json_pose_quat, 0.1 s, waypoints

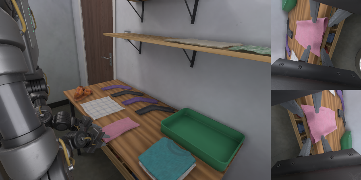R 360 -86 13, 72 33 -60, 60 13 79, 35. L 341 3 12, 80 -1 -60, -60 -13 -79, 35. Base. Camera 183 -663 585, 47 78 -41, 87 -49 5
{"right": {"position": [0.360, -0.086, 0.013], "rotation": [0.215, 0.534, 0.719, 0.389], "gripper": 0.035}, "left": {"position": [0.341, 0.003, 0.012], "rotation": [0.291, -0.672, 0.593, -0.336], "gripper": 0.035}, "base": [0.000, 0.000, 0.000]}

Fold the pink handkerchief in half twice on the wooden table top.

{"right": {"position": [0.359, -0.086, 0.013], "rotation": [0.213, 0.539, 0.719, 0.384], "gripper": 0.000}, "left": {"rotation": [0.285, -0.670, 0.598, -0.335], "gripper": 0.000}}
